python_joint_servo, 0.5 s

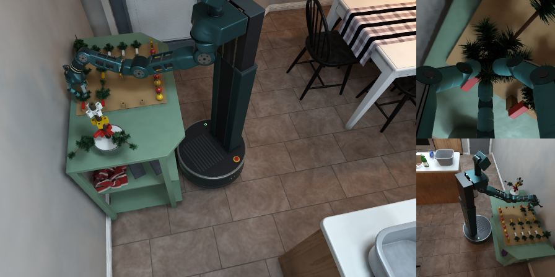R joints 39 63 47 20 -68 161, 625 -376 904, 14 5 -99, -94 33 -11, 18, tips 0 -16 152, 16 9 152, -16 9 152. Torso joints 556. Base. Camera 684 814 2048, -33 -42 -85, -81 59 2
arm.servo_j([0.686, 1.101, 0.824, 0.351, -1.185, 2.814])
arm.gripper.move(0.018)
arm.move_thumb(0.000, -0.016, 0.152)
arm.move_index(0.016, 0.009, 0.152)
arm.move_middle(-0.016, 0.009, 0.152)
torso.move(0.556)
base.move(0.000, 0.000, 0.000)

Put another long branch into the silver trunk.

arm.servo_j([0.678, 1.129, 0.870, 0.326, -1.247, 2.840])
arm.gripper.move(0.003)
arm.move_thumb(0.000, -0.003, 0.145)
arm.move_index(0.000, 0.000, 0.143)
arm.move_middle(0.000, 0.000, 0.143)
